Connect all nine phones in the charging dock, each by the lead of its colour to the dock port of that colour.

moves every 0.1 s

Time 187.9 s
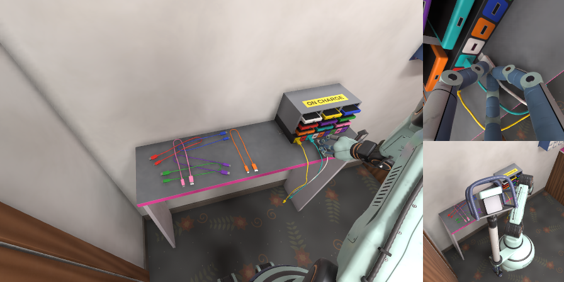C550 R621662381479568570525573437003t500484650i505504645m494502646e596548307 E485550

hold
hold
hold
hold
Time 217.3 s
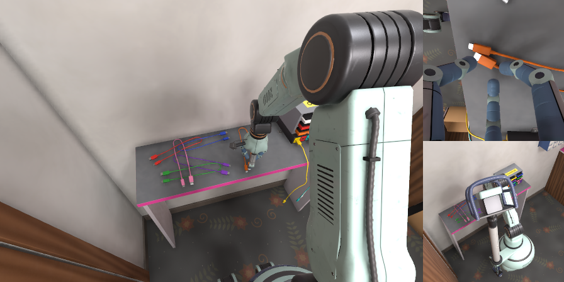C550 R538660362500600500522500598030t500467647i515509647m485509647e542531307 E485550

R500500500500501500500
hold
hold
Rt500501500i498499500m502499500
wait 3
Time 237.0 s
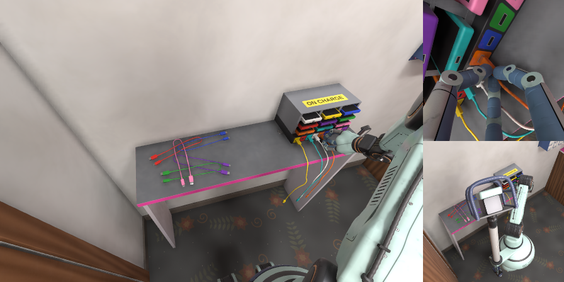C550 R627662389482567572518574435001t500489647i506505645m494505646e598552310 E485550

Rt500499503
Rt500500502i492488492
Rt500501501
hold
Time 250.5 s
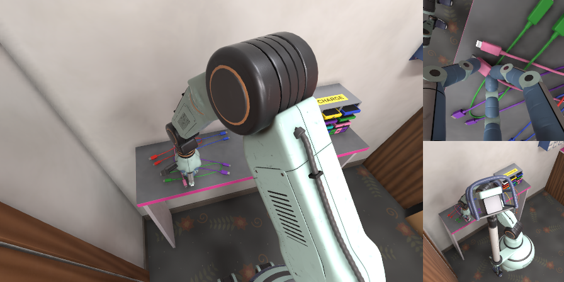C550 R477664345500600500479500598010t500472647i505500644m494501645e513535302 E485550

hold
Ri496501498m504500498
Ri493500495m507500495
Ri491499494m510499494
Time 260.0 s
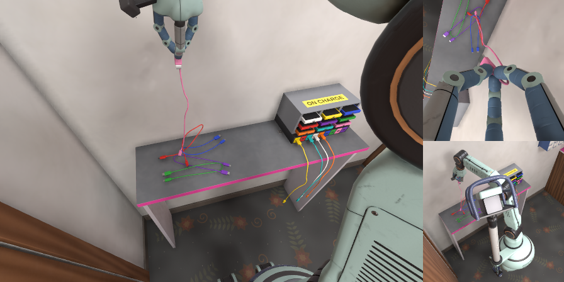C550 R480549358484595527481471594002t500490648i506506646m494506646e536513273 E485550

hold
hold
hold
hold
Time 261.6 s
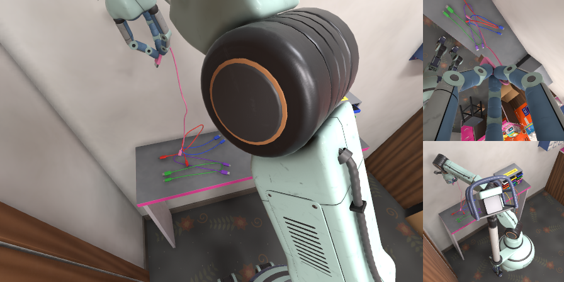C550 R468549359520595523584471547002t500490648i506506646m495506646e513526288 E485550

R491502500500527500500
R495502500500516500500
R499501499500506500500
hold
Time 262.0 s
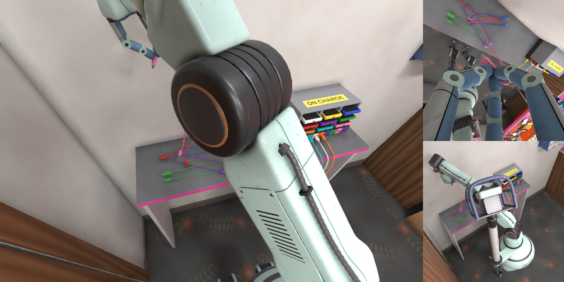C550 R467550358524595519591471528002t500490648i506506646m495506646e504535294 E485550

hold
hold
R500501500501501500500
hold
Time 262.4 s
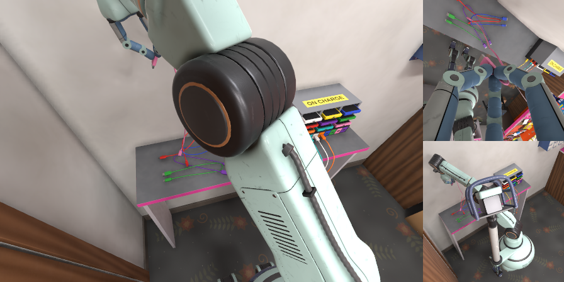C550 R467550358524595519592471527002t500490648i506506646m495506646e505534293 E485550

hold
hold
hold
R502508501501499506500
R504518501501499512500
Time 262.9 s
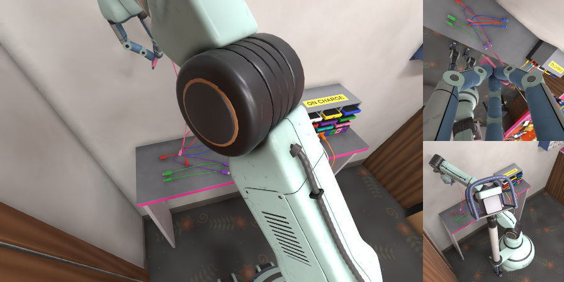C550 R467551358521596520592474528002t500490648i506506646m495506646e509530291 E485550

R507520498502499514500
R506521499502499515500
R504522499502499515500
R504522499502499515500
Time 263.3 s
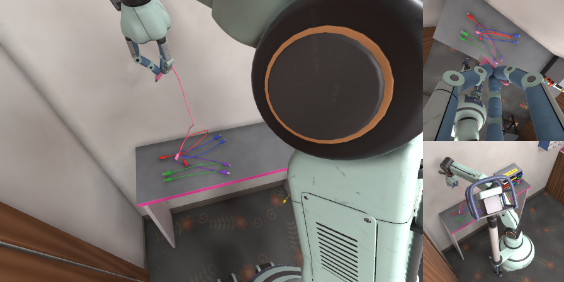C550 R468561358501597523595493529002t500490648i506506646m495506646e524518281 E485550

R505521499502499515500
R505520499502499513500
R503512500501500508500
hold
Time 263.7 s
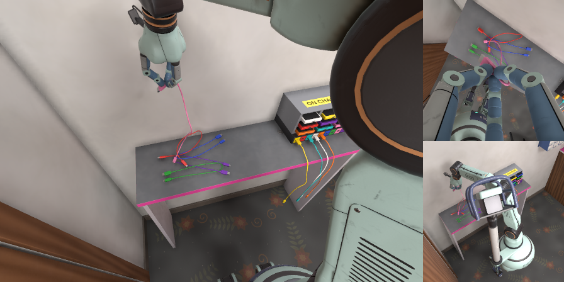C550 R469569358483595525595509530002t500490648i506506646m495506646e533514275 E485550

hold
hold
hold
hold
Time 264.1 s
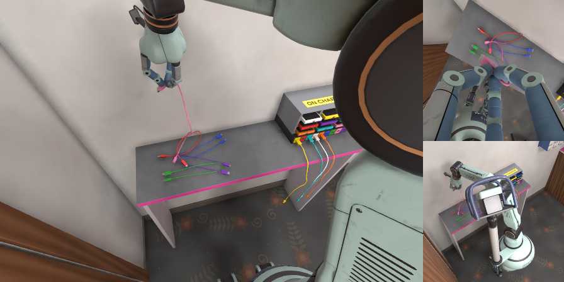C550 R469569358483595525595509530002t500490648i506506646m495506646e533514275 E485550

hold
hold
hold
hold
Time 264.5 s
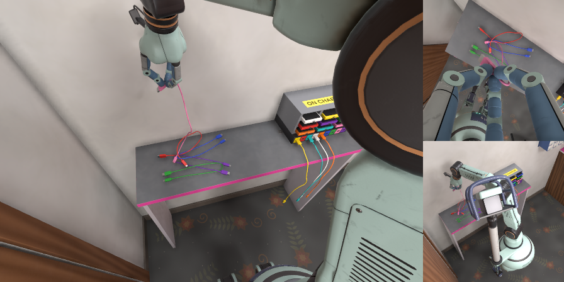C550 R469569358483595525595509530002t500490648i506506646m495506646e533514275 E485550

hold
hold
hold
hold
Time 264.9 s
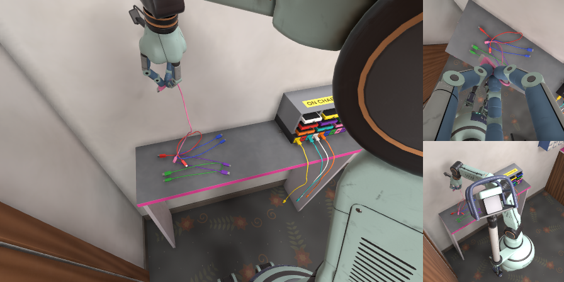C550 R469569358483595525595509530002t500490648i506506646m495506646e533514275 E485550

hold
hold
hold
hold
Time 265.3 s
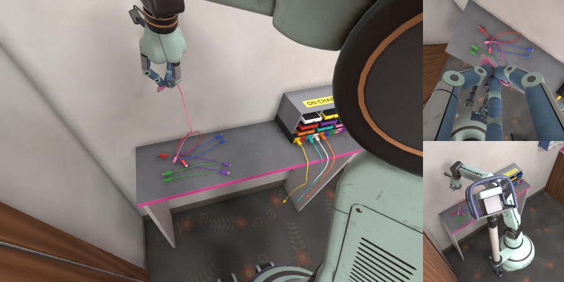C550 R469569358483595525595509530002t500490648i506506646m495506646e533514275 E485550

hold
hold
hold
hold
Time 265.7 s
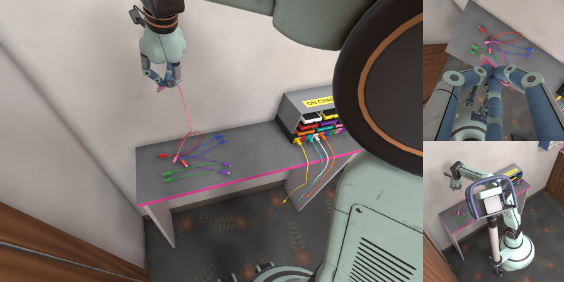C550 R469569358483595525595509530002t500490648i506506646m495506646e533514275 E485550

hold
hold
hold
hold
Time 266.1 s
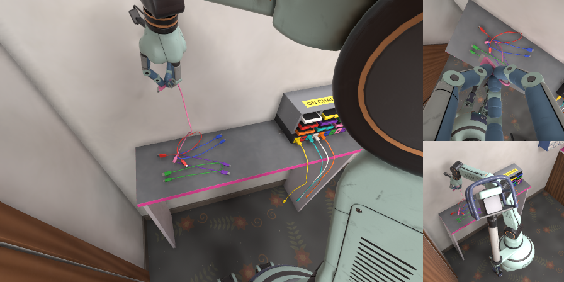C550 R469569358483595525595509530002t500490648i506506646m495506646e533514275 E485550

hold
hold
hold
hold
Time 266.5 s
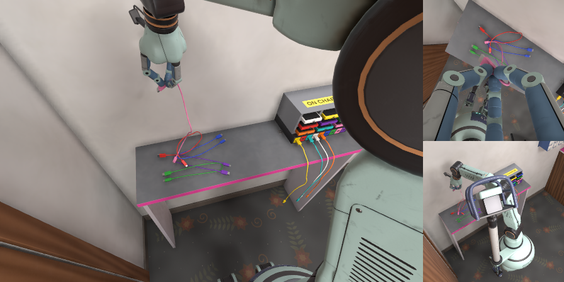C550 R469569358483595525595509530002t500490648i506506646m495506646e533514275 E485550

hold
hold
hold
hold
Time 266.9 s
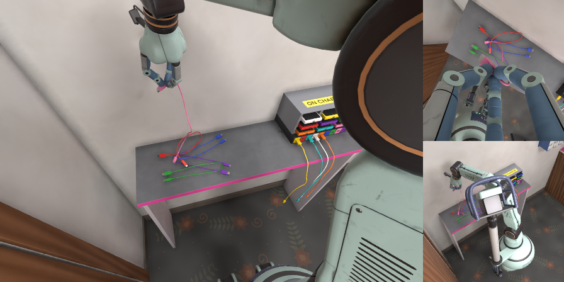C550 R469569358483595525595509530002t500490648i506506646m495506646e533514275 E485550

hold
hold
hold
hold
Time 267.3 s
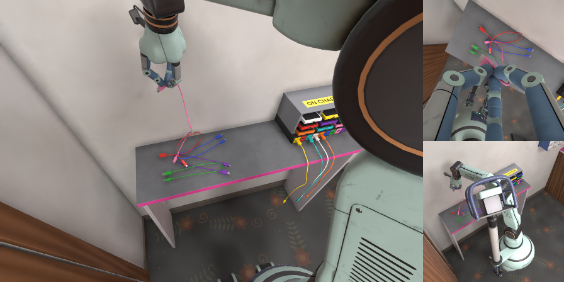C550 R469569358483595525595509530002t500490648i506506646m495506646e533514275 E485550

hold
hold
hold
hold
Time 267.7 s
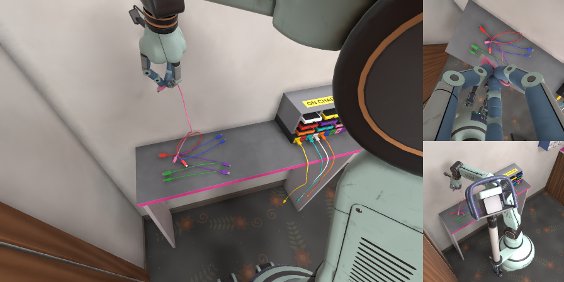C550 R469569358483595525595509530002t500490648i506506646m495506646e533514275 E485550

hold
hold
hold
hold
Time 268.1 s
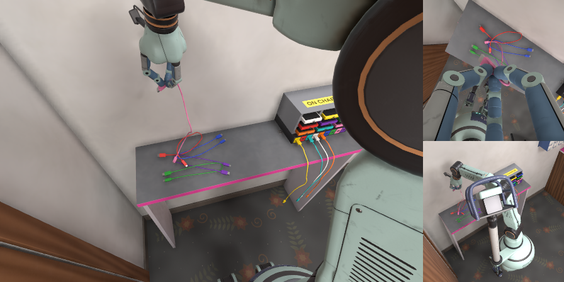C550 R469569358483595525595509530002t500490648i506506646m495506646e533514275 E485550

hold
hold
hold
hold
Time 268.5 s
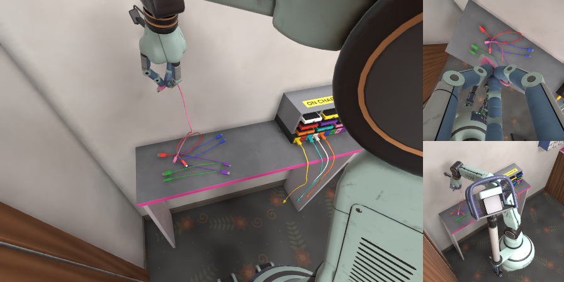C550 R469569358483595525595509530002t500490648i506506646m495506646e533514275 E485550

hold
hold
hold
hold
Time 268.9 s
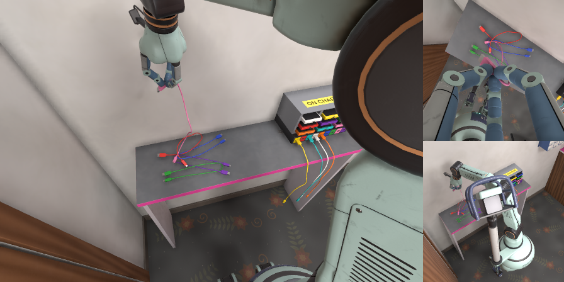C550 R469569358483595525595509530002t500490648i506506646m495506646e533514275 E485550

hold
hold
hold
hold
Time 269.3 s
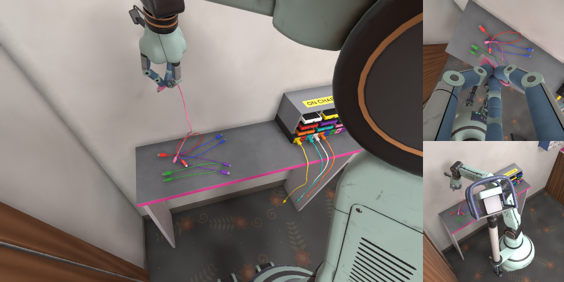C550 R469569358483595525595509530002t500490648i506506646m495506646e533514275 E485550

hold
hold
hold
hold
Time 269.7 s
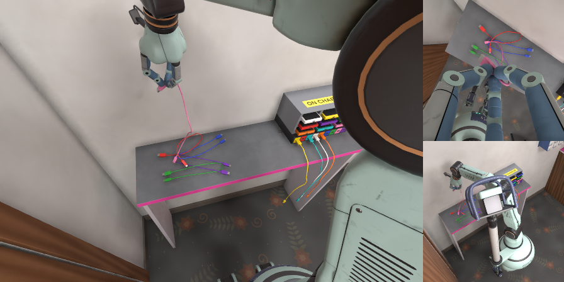C550 R469569358483595525595509530002t500490648i506506646m495506646e533514275 E485550

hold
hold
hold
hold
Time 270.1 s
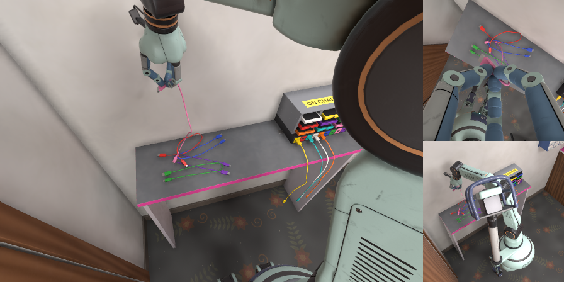C550 R469569358483595525595509530002t500490648i506506646m495506646e533514275 E485550

R516505505499504500500
R533510511498510500500
R540514515497514499500
R540518516496516499500
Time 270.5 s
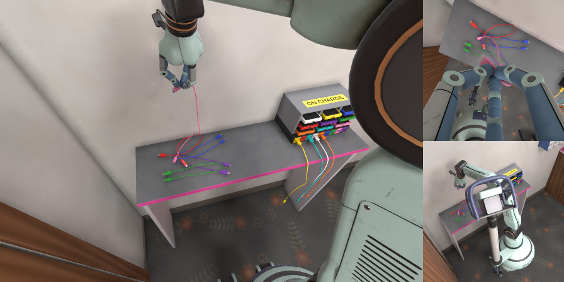C550 R481573363486596524598510517002t500490648i506506646m495506646e535513275 E485550

R538521516496517500500
R537521516496518500500
R536521515496518500500
R535521514496518500500
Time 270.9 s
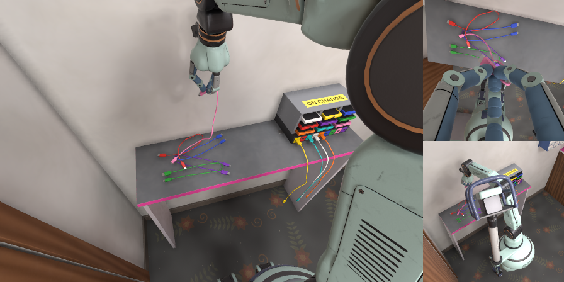C550 R497582369491597521599511490002t500490648i506506646m495506646e537514278 E485550

R534521513496518500500
R533521513496518500500
R533522513497518500500
R533523513497518500500
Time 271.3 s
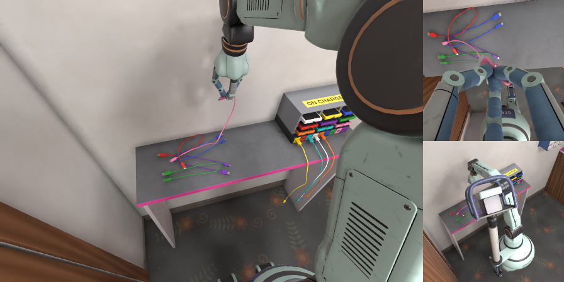C550 R512592375496599516592510463002t500490648i506506646m495506646e539516283 E485550

R532523512497518500500
R532524512496518500500
R531526512496518501500
R532529512497518501500
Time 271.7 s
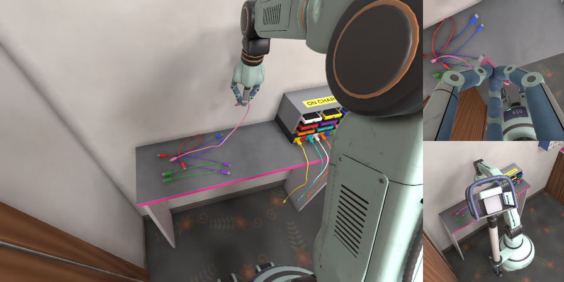C550 R526602381498599511578508438002t500490648i506506646m495506646e541520291 E485550

R532531512497517500500
R531532512496517500500
R529534512496516500500
R529536512496515500500
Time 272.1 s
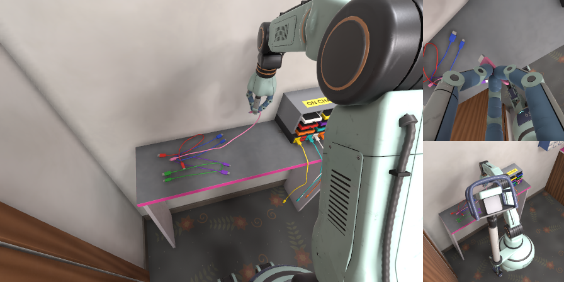C550 R540617386499600505560505420002t500490648i506506646m495506646e544526301 E485550

R529536511496515500500
R529534510497513500500
R527527508498509500500
R523519507499505500500
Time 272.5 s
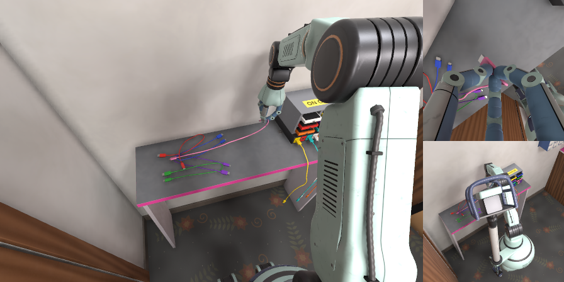C550 R552631390499600500544500410002t500490648i506506646m495506646e549534311 E485550

R514510504
hold
hold
R500500499500500499500
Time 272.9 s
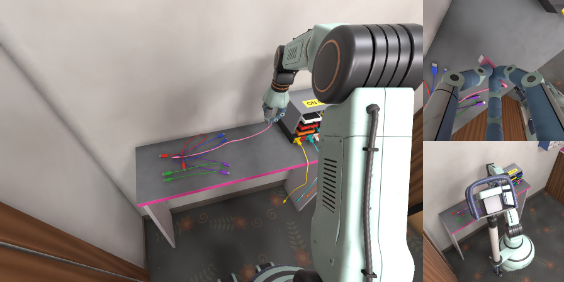C550 R556634392499600500542500409002t500490648i506506646m495506646e551536313 E485550

R500500500
hold
hold
hold
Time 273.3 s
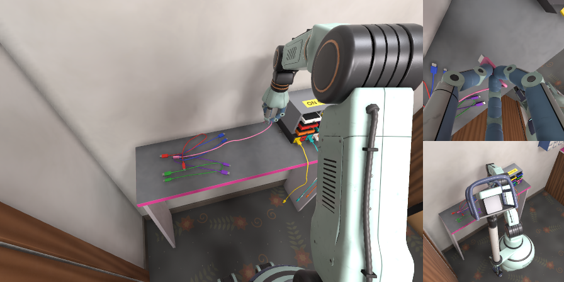C550 R556634392500600500542500409002t500490648i506506646m495506646e550536313 E485550

R501500498507500502500
R502500495514500504500
R502499493517500505500
R502500494517500505500
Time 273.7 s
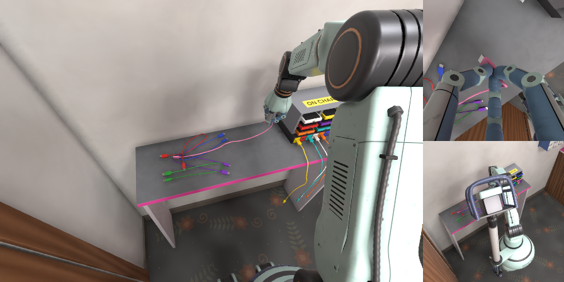C550 R556634391495598517542517411002t500490648i506506646m495506646e551529306 E485550

R502500495516500504500
R502500495516500504500
R501500494517500505500
R502501494516500505500
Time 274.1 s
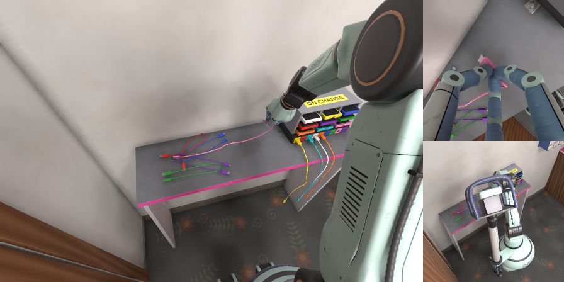C550 R557634389488591541540542418002t500490648i506506646m495506646e552523297 E485550

R503501495514500503500
R502501496513500503500
R501501496512500504500
R501501496513500504500
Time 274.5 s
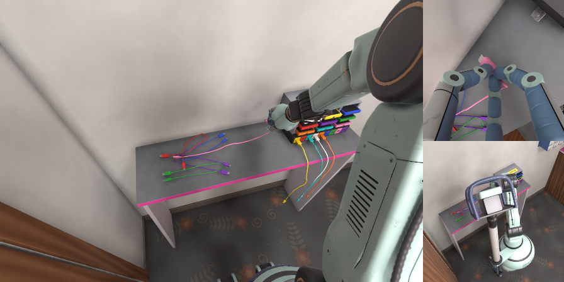C550 R558634387484580558537559428002t500490648i506506646m495506646e553521294 E485550

R501501496514500504500
R502500496515500504500
R503500497516500503500
R503500499511501502500
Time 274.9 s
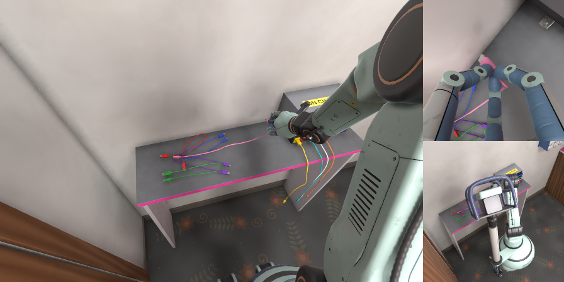C550 R558634386480565574533575443002t500490648i506506646m495506646e556521295 E485550

hold
R500500500501500500500
hold
hold
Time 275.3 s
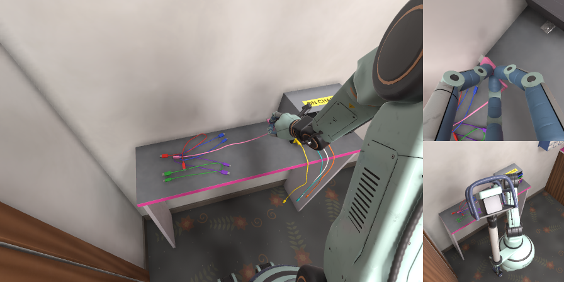C550 R559634386480561576532578446002t500490648i506506646m495506646e556522295 E485550

R508501494
R516503488
R519503485
R519503486
